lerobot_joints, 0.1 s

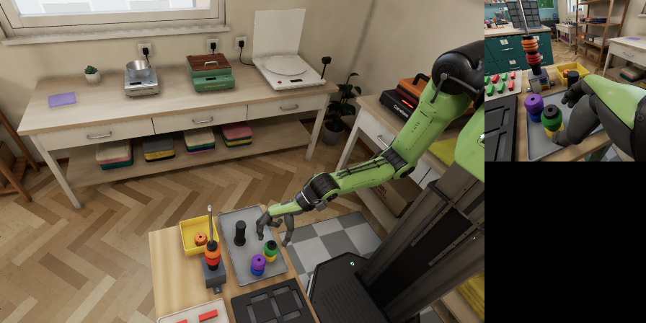R joints -10 6 105 -46 57, 487 -178 71, 38 43 -82, 75 -66 0, 57, tips 15 11 125, 24 82 126, 6 83 126, -10 40 66. Torso joints 816. Base. Camera 772 172 815, -31 -65 -69, -92 38 5
{"j1.pos": -9.8, "j2.pos": 6.2, "j3.pos": 104.7, "j4.pos": -46.1, "j5.pos": 57.4, "grip.pos": 59, "thumb_x.pos": 14.7, "thumb_y.pos": 10.7, "thumb_z.pos": 124.6, "index_x.pos": 23.9, "index_y.pos": 82.3, "index_z.pos": 125.9, "middle_x.pos": 5.9, "middle_y.pos": 83.3, "middle_z.pos": 125.6, "ring_x.pos": -9.9, "ring_y.pos": 40.3, "ring_z.pos": 65.7, "t1.pos": 816.5, "forward.pos": 0.0, "left.pos": 0.0, "turn_left.pos": 0.0}

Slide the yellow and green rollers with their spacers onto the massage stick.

{"j1.pos": -9.1, "j2.pos": 5.2, "j3.pos": 101.9, "j4.pos": -44.0, "j5.pos": 56.2, "grip.pos": 59, "thumb_x.pos": 14.7, "thumb_y.pos": 11.7, "thumb_z.pos": 124.6, "index_x.pos": 23.9, "index_y.pos": 82.5, "index_z.pos": 125.9, "middle_x.pos": 6.0, "middle_y.pos": 82.3, "middle_z.pos": 125.6, "ring_x.pos": -9.9, "ring_y.pos": 40.4, "ring_z.pos": 65.4, "t1.pos": 816.4, "forward.pos": 0.0, "left.pos": 0.0, "turn_left.pos": 0.0}
